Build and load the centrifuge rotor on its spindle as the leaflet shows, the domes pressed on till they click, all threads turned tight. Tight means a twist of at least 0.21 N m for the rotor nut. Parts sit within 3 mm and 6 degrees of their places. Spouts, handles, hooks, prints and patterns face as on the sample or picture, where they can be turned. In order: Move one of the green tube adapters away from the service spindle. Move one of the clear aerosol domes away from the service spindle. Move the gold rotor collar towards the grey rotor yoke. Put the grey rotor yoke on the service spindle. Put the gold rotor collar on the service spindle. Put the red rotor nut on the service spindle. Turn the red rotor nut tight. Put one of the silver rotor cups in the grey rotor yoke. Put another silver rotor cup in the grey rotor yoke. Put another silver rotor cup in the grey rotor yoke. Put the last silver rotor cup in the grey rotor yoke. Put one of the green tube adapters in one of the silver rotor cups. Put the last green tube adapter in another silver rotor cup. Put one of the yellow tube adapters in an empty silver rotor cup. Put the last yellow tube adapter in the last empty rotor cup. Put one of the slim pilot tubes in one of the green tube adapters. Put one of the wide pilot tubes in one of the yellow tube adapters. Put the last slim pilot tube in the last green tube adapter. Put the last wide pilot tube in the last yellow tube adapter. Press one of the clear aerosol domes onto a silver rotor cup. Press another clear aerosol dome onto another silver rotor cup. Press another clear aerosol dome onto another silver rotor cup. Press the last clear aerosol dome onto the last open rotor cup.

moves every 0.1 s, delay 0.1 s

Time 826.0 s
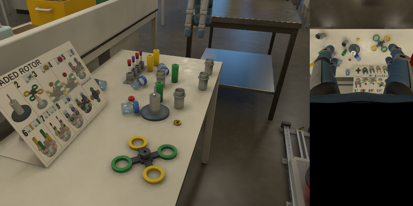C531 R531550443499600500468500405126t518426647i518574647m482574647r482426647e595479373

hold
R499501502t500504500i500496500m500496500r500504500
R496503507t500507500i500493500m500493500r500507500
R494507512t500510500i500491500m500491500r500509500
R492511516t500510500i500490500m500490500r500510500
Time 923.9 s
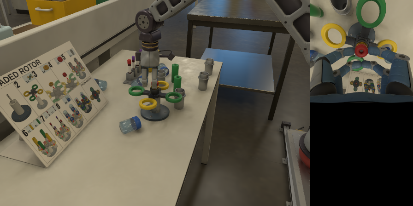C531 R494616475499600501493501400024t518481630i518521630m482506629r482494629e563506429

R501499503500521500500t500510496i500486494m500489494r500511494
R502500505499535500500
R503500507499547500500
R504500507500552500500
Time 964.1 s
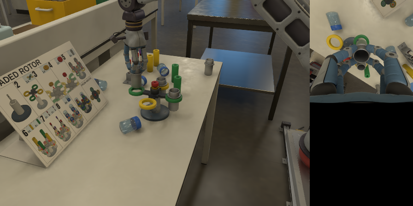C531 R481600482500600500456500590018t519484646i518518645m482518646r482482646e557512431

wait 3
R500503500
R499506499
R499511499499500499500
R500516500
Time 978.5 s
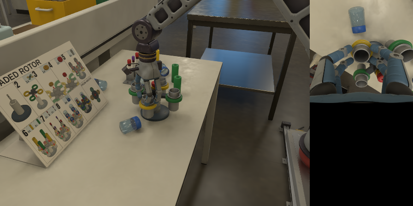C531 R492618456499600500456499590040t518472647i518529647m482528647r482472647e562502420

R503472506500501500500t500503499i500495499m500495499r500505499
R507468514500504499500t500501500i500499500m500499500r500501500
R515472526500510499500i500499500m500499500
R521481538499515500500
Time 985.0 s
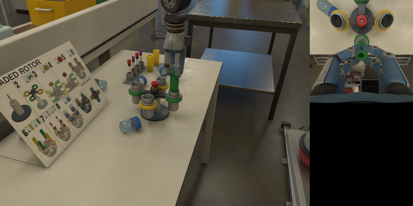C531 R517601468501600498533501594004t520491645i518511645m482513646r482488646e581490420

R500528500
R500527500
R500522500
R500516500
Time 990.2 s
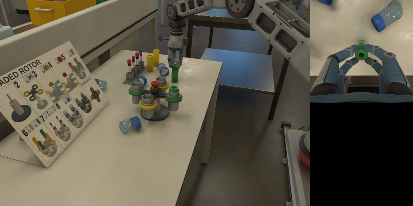C531 R525624546499600500533500595012t519487647i518514647m482515647r482485647e573536469

Rt500503498i500496498m500495498r500504498
Rt500509496i500490495m500487495r500511495
Rt500514494i500484492m500480492r500517492
Rt500513494i500482491m500479491r500519491
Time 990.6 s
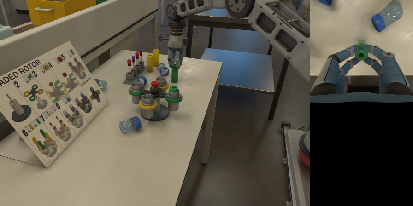C531 R525624546499600500533500595006t519490645i518511645m482513646r482487646e573536469

R500498500i500483492
R500491499
R498483497i500484493
R491478487
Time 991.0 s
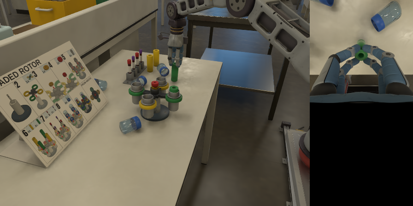C531 R525620546499600500533500595003t520491645i518510645m482512646r482487646e574534468

R484475476
R478472466
R474474461
R473476459
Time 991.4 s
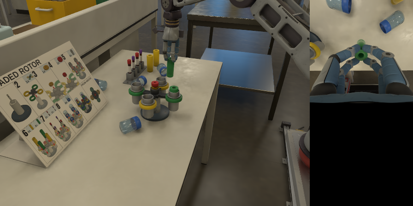C531 R517611534499600500533500595003t520491645i518510645m482512646r482487646e572526461

R473477459
R473478458
R472479458500500500500
R472480458
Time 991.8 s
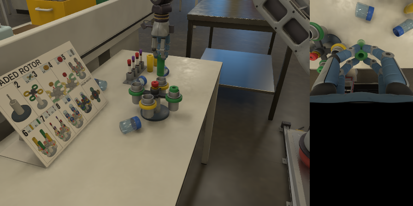C531 R505601516500600500533500594003t520491645i518510645m482512646r482487646e568517450

R472481457
R471483457
R471484457
R472487457
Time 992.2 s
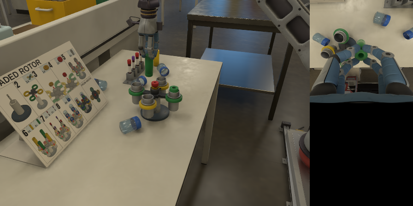C531 R490592496500600500533500595003t520491645i518510645m482512646r482487646e563511437

R474490459500500500500
R480498469
R487503481
R494504491
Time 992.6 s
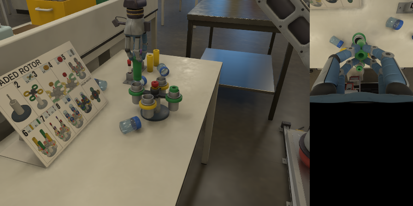C531 R481590482500600501533499595003t520491645i518510645m482512646r482487646e559510430

hold
R500500500
hold
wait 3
R500503501499500499500
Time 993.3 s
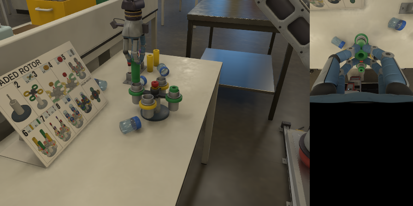C531 R480591481500600500533500595003t520491645i518510645m482512646r482487646e558510430

R500506502499500498500
R500509502
R500510500
R500514500
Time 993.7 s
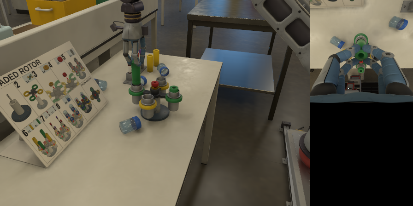C531 R481595482501600499533500595003t520491645i518510645m482512646r482487646e557512431

R500518500
R500523500
R500526500
R500528500
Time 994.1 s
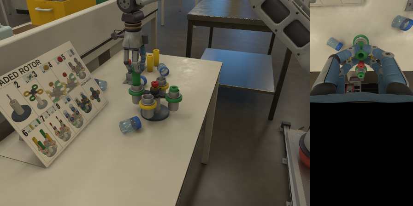C531 R481604482502600499533500595003t520491645i518510645m482512646r482487646e555514432

R500527500
R500522500
R500515500
R500507500
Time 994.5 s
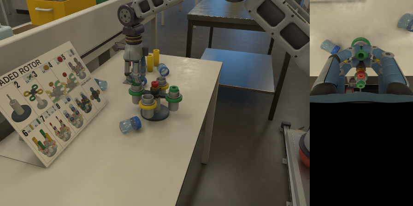C531 R481614482501600499533500595003t520491645i518510645m482512646r482487646e554517434

hold
R500500500
hold
Rt499510496m500483492r500518492
R500501500t499504498i500491496m500489495r500511495
Rt499493501i500504500m500502499r500499499
Rt499486502i500513502m500511501r500490501
Rt499486502i500514502m500512501r500489501
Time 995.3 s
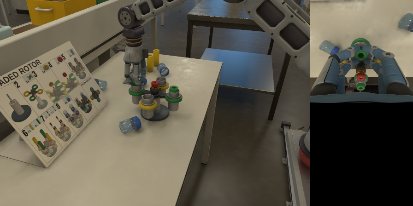C531 R481614482501600500533500595008t519488645i518512645m482514646r482485646e553517434

Rt499487502i500513502m500511501r500489501
Rt499496500i500505500m500505500
Ri500501500m500501500r500498500
Rt500502500r500501500
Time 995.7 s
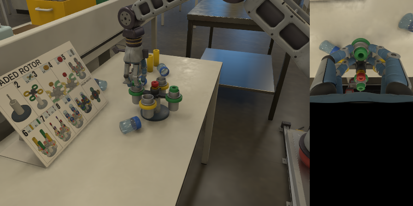C531 R481615482501600499533500595034t518475647i518525647m482525647r482474647e553517434

R500499500i500499500
R500491500
R498483500
R487482501
R473488503
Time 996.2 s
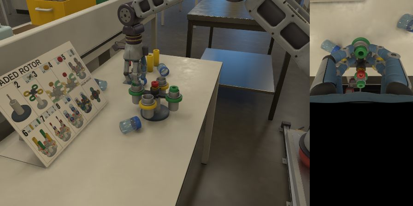C531 R480610482501600500533500595032t518476647i518524647m482524647r482476647e553517433

R460499504500500501500
R455508505
R466516503500500501500
R482518502
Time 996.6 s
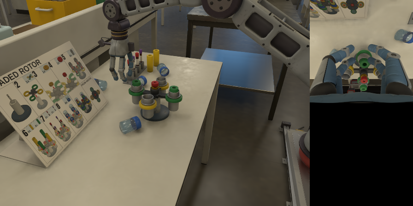C531 R463610484501600499533500595032t518476647i518524647m482524647r482476647e542535436

R494510501
R498504500
hold
hold
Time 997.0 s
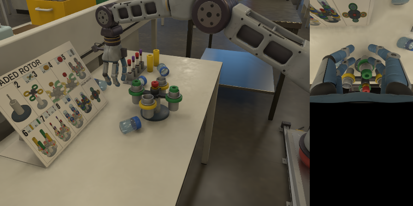C531 R460614484500600500532500595032t518476647i518524647m482524647r482476647e541538437

hold
B500496500
B500488500
B500479500
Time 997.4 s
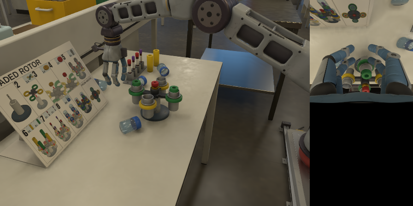C531 R461614486500600500532500595032t518476647i518524647m482524647r482476647e541538439

B499471500
B499463500
B499456501
R500501501 B499449501
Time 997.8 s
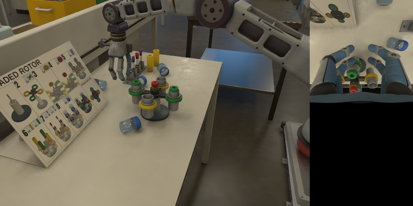C531 R466614500500600500532500595032t518476647i518524647m482524647r482476647e547538453

B499444500
B498439500
B498436500
B499433501
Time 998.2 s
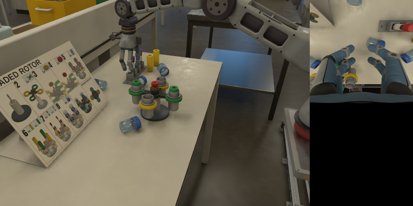C531 R475614525500600500532500595032t518476647i518524647m482524647r482476647e556538477

B499431501
B498430501
B498430500
B498432500
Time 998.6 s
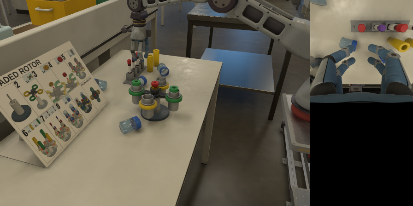C531 R485614553500600500532500595032t518476647i518524647m482524647r482476647e566538506

B498434500
B499438500
B499442500
B498447501
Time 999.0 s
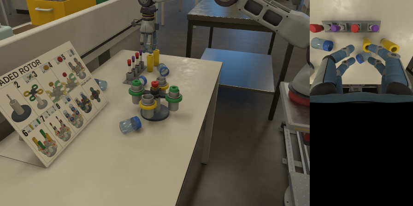C531 R494614576500600500532501595032t518476647i518524647m482524647r482476647e573538526

B498453501
B499460500
B500468500
B500476500
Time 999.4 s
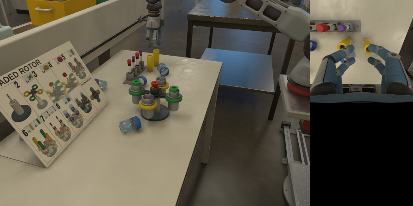C531 R501614596500600499532501595032t518476647i518524647m482524647r482476647e582538548

B499484500
B499492500
hold
hold
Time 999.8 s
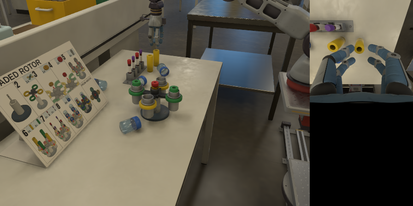C531 R502614599500600499532501595032t518476647i518524647m482524647r482476647e583538552

hold
hold
R500501499
R500502498
R500507499
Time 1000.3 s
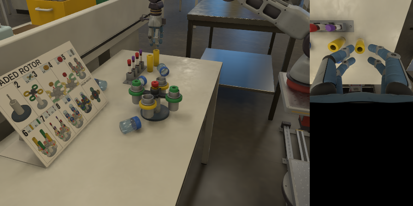C531 R502615599500600500532500595032t518476647i518524647m482524647r482476647e583538552

R500511499
R500509499
hold
hold
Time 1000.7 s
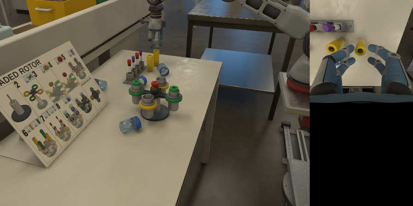C531 R502618599500600500532500595032t518476647i518524647m482524647r482476647e583538552

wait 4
R500508499501501501500
R501516498t500503500i500498500m500498500r500502500
R501516498t500506500i500495500m500495500r500505500
R500512499t500506500i500495500m500495500r500505500
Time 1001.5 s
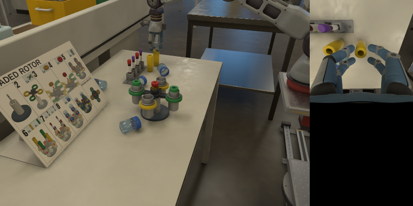C531 R503623598499600500533500594027t518479647i518522647m482522647r482478647e583538552

R500507499t500506500i500495500m500495500r500505500
Rt500506500i500495500m500495500r500505500
Rt500506500i500495500m500495500r500505500
Rt500506500i500495500m500495500r500505500
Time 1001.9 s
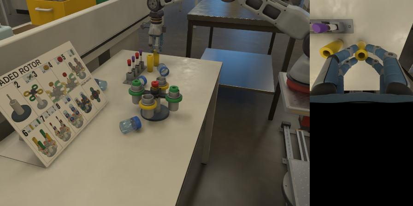C531 R503624598499600500533500594013t518487647i518516647m482517647r482483647e583538552

Rt500501500i500495500m500500499r500505500
Ri500497500r500501500
Rt500507497i500492497m500491497r500507497
Rt500513494i500485493m500483494r500515493
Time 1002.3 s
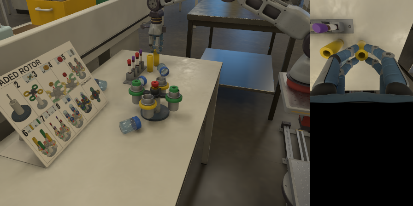C531 R503624598499600500533500594009t518488647i518513647m482516646r482486647e583538552

Rt500516492i500480490m500478491r500520490
Rt500514494
R500498500i500483492r500518492
R500490500
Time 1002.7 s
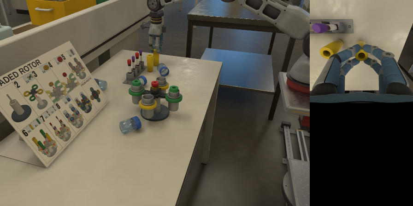C531 R503624598499600500533500594003t520492646i518511646m482513646r482488645e583538552

R500479499m500482492
R501466494
R501458486
R501456476
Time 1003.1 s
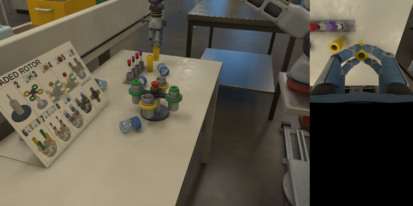C531 R503611595499600501533500594002t520493646i518511646m482513646r482488645e585532549

R502460467
R503466460
R502472456
R502478453
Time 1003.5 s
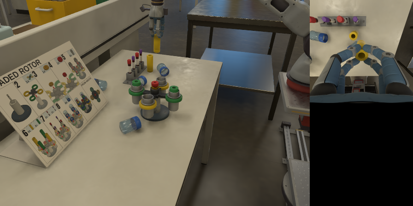C531 R503596578499600501533500594002t520493646i518511646m482513646r482488645e589519539

R503482450
R503486449
R503489449
R503491448
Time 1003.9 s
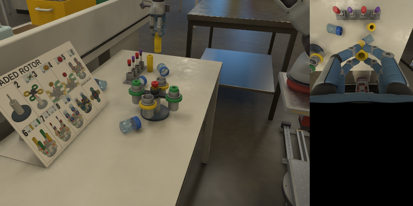C531 R504589556499600501533500594002t520493646i518511646m482513646r482488645e593509527

R502493447
R503495447
R503497448
R503498448
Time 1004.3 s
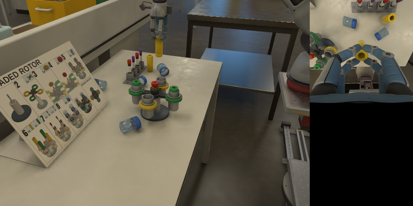C531 R505587533499600501533500594002t520493646i518511646m482513646r482488645e596503516

R502500447
R503501447500499500500
R503503448
R503504449
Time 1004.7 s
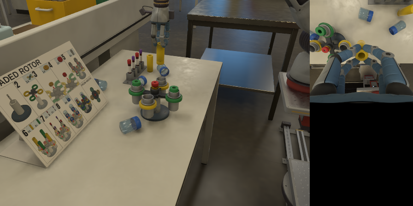C531 R506587513499600501532499595002t520493646i518511646m482513646r482488645e598501508

R502506452
R502506463499500500500
R501507476
R501504488
